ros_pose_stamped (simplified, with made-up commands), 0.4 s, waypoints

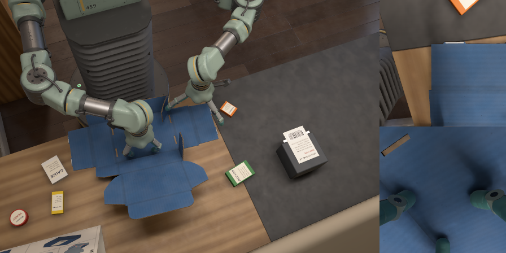R 583 -36 858, 0 1 -100, -37 93 1, 68, tips 0 -42 147, 36 21 146, -37 21 147. L 517 196 890, -1 4 -100, 93 37 1, 142, tips 0 109 127, 95 -55 129, -94 -54 130. Base. Camera 1010 -113 2024, -34 20 -92, 37 93 6
right_pose: {position: {x: 0.5830, y: -0.0359, z: 0.8575}, orientation: {x: -0.189, y: 0.982, z: 0.003, w: 0.001}}
right_gripper: {position: 0.0682}
right_thumb: {thumb_x: 0.0000, thumb_y: -0.0419, thumb_z: 0.1468}
right_index: {index_x: 0.0364, index_y: 0.0208, index_z: 0.1464}
right_middle: {middle_x: -0.0367, middle_y: 0.0214, middle_z: 0.1467}
left_pose: {position: {x: 0.5175, y: 0.1962, z: 0.8900}, orientation: {x: -0.560, y: -0.828, z: -0.015, w: 0.017}}
left_gripper: {position: 0.1421}
left_thumb: {thumb_x: 0.0000, thumb_y: 0.1088, thumb_z: 0.1271}
left_index: {index_x: 0.0953, index_y: -0.0552, index_z: 0.1287}
left_middle: {middle_x: -0.0939, middle_y: -0.0542, middle_z: 0.1298}
base: {forward: 0.0000, left: 0.0000, turn_left: 0.000}

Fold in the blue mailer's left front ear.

right_pose: {position: {x: 0.5827, y: -0.0362, z: 0.8439}, orientation: {x: -0.190, y: 0.982, z: 0.000, w: 0.000}}
right_gripper: {position: 0.0758}
right_thumb: {thumb_x: 0.0000, thumb_y: -0.0434, thumb_z: 0.1466}
right_index: {index_x: 0.0372, index_y: 0.0235, index_z: 0.1484}
right_middle: {middle_x: -0.0428, middle_y: 0.0254, middle_z: 0.1484}
left_pose: {position: {x: 0.5065, y: 0.1692, z: 0.8920}, orientation: {x: -0.559, y: -0.829, z: -0.018, w: 0.009}}
left_index: {index_x: 0.0957, index_y: -0.0549, index_z: 0.1281}
left_middle: {middle_x: -0.0980, middle_y: -0.0562, middle_z: 0.1265}
